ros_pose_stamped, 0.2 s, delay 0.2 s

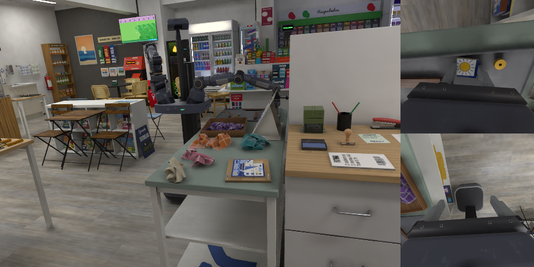R 446 5 306, 0 0 -100, 0 -100 0, 110. L 37 830 17, 0 0 -100, 98 -18 0, 49. Base. Camera 2358 958 576, -91 -31 -28, -30 95 -8
right_pose: {position: {x: 0.4457, y: 0.0045, z: 0.3057}, orientation: {x: 1.000, y: 0.000, z: -0.001, w: 0.001}}
right_gripper: {position: 0.1100}
left_pose: {position: {x: 0.0370, y: 0.8303, z: 0.0173}, orientation: {x: 0.767, y: 0.641, z: -0.001, w: 0.000}}
left_gripper: {position: 0.0489}
base: {forward: 0.0000, left: 0.0000, turn_left: 0.000}

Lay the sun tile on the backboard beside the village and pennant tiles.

right_pose: {position: {x: 0.4456, y: 0.0046, z: 0.3057}, orientation: {x: 1.000, y: 0.000, z: -0.001, w: 0.001}}
left_pose: {position: {x: 0.0370, y: 0.8300, z: 0.0322}, orientation: {x: 0.767, y: 0.641, z: -0.001, w: 0.000}}
left_gripper: {position: 0.0429}
